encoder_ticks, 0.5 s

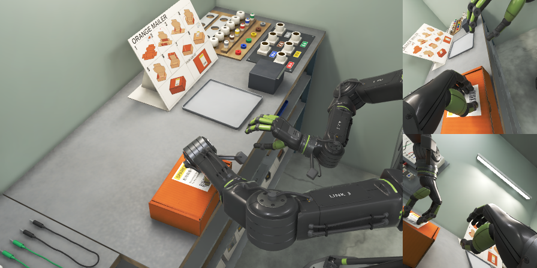R joints 47 23 -93 117 -52 -89 89, 471 7 967, 88 8 -48, 47 5 88, 44, tips 15 17 125, 22 76 125, 4 76 125, -13 76 122, -27 79 109. L joints 91 42 -107 82 118 -43 -43, 547 158 907, 0 0 -100, -38 93 0, 27, tips 15 -26 125, 21 -67 125, 3 -67 126, -12 -67 122, -27 -70 109. Torso joints 425. Base. Camera 194 876 1797, 34 -66 -67, -89 -46 0
2587,2306,991,3374,1451,1036,3065,44,15,17,125,22,76,125,4,76,125,-13,76,122,-27,79,109,3089,2531,827,2980,3392,1553,1564,27,15,-26,125,21,-67,125,3,-67,126,-12,-67,122,-27,-70,109,425,0,0,2048

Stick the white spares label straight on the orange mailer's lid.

2589,2306,991,3372,1453,1037,3066,44,15,17,125,21,77,126,4,76,125,-13,76,122,-27,79,109,3101,2535,820,2985,3400,1550,1564,26,15,-27,124,21,-68,125,4,-68,125,-12,-67,122,-27,-69,109,424,0,0,2048
